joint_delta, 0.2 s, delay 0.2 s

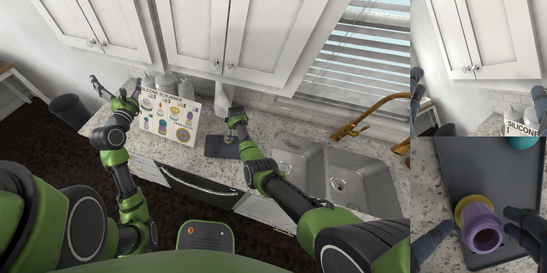R joints -12 33 52 -7 -58 -164, 670 -102 985, -20 2 -98, -98 4 20, 60, tips 0 -39 145, 12 38 146, -12 38 146. L joints 21 -5 142 37 -56 43, 561 366 1448, 86 47 21, 51 -79 -34, 126, tips 0 75 145, 12 -74 147, -12 -74 147. Torso joints 835. Base. Head 5 57. Camera 104 7 1828, 54 5 -84, 9 -100 0

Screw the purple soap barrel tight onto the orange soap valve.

R499501500499500501486t500507500i500493500m500493500 Li500500500m500500500 B500500500
